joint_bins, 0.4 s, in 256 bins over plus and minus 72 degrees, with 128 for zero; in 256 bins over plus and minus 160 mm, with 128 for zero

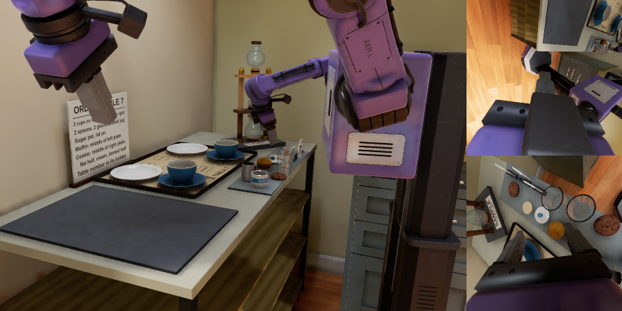R joints 50 104 116 133 -71 -122 50, 300 -495 141, -16 -50 -85, -45 80 -39, 79. L joints 161 46 -5 66 31 -124 11, 458 481 368, -7 -53 -85, -22 -82 53, 0. Torso joints 737. Base. Camera 201 1000 464, 15 -95 -26, -99 -16 2

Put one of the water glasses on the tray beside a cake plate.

124 125 130 134 143 109 122 215 128 128 128 128 128 128 128 1 128 128 128 128
